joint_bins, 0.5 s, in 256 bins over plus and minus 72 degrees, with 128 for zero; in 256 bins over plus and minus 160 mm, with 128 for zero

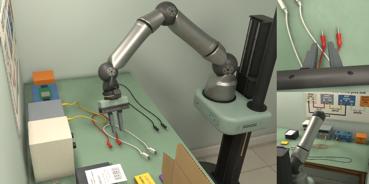R joints 18 47 36 88 0 50 -88, 606 160 60, -5 43 -90, 99 11 0, 20. Torso joints 473. Base. Camera 874 1077 743, -31 -82 -48, -94 33 4

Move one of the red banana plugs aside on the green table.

125 136 127 127 126 123 125 47 128 128 128 128
